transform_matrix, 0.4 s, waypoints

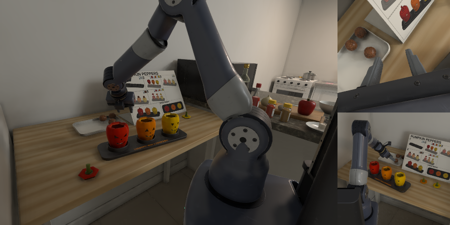R 563 -199 974, 24 -62 -75, -93 -37 1, 49. Base. Camera 117 431 1237, 32 -89 -33, -93 -35 5
matrix: 0.285 -0.927 0.243 0.563 -0.693 -0.375 -0.616 -0.199 0.662 0.007 -0.749 0.974; gripper: 0.049
base: 0.000 0.000 0.000

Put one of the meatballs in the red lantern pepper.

matrix: 0.337 -0.878 0.341 0.645 -0.616 -0.479 -0.625 -0.190 0.712 0.001 -0.702 0.945
